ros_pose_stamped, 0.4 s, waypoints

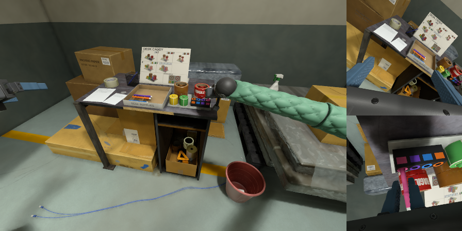R 835 -336 99, 78 -6 -63, 9 100 1, 17. L 602 385 289, 90 -21 -38, -8 -94 33, 110. Base. Camera 146 -13 486, 80 -12 -58, -14 -99 0
right_pose: {position: {x: 0.8354, y: -0.3358, z: 0.0989}, orientation: {x: 0.045, y: 0.901, z: -0.014, w: 0.432}}
right_gripper: {position: 0.0166}
left_pose: {position: {x: 0.6023, y: 0.3846, z: 0.2887}, orientation: {x: 0.828, y: 0.054, z: 0.534, w: 0.161}}
left_gripper: {position: 0.1100}
base: {forward: 0.0000, left: 0.0000, turn_left: 0.000}

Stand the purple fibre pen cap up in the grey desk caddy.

right_pose: {position: {x: 0.8199, y: -0.2938, z: 0.1399}, orientation: {x: 0.163, y: 0.915, z: 0.028, w: 0.368}}
left_pose: {position: {x: 0.6027, y: 0.3850, z: 0.2882}, orientation: {x: 0.828, y: 0.054, z: 0.534, w: 0.161}}
base: {forward: 0.0001, left: 0.0001, turn_left: 0.001}
